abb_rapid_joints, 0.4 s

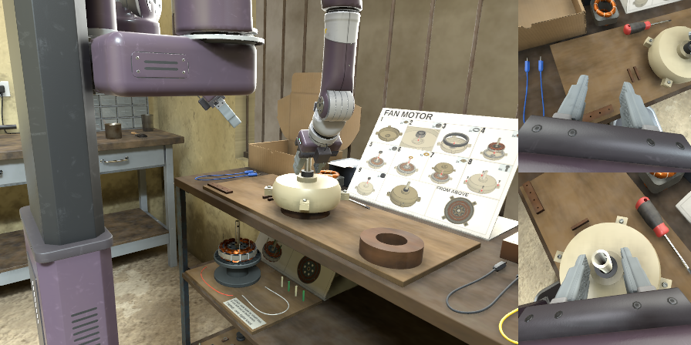R joints -9 51 42 89 123 42 -3, 423 -5 131, 25 61 -75, 93 -37 1, 46. L joints 38 20 55 106 115 40 -2, 380 275 224, 56 -30 -77, -48 -88 0, 46. Torso joints 888. Base. Camera -242 -705 352, 57 78 -24, 81 -59 1
T_ROB_R: MoveAbsJ [-8.7,50.6,41.7,88.9,122.6,42.2,-2.9], vmax, fine, tool0;
T_ROB_R: g_MoveTo 45.7;
T_ROB_L: MoveAbsJ [38.4,20.2,54.7,106.3,114.5,40.2,-1.8], vmax, fine, tool0;
T_ROB_L: g_MoveTo 46.4;
Set_torso [887.7];
Set_base [0.0,0.0,0.0];

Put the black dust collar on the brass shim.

T_ROB_R: MoveAbsJ [-1.8,41.0,42.9,98.3,117.3,42.4,-4.4], vmax, fine, tool0;
Set_base [0.1,0.1,0.0];
